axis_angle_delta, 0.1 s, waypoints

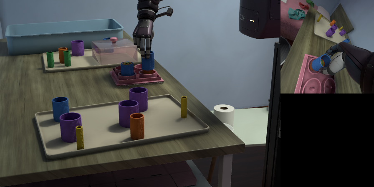R 378 -224 100, 0 -2 -100, 45 89 -1, 38, tips 13 11 104, 20 62 106, 5 62 105, -8 36 48, -18 35 43. Base. Camera 745 1162 475, -22 -91 -34, -97 24 -2

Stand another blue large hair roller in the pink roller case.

position: 0.0 0.0 -0.8; rotation: 0.85 0.20 -0.49 1.2; gripper: 2.3; thumb: 0.1 1.0 -0.1; index: -0.1 -0.7 -0.1; middle: 0.0 -0.5 -0.2; little: 0.1 -0.1 0.0
base: 0.1 0.0 0.0
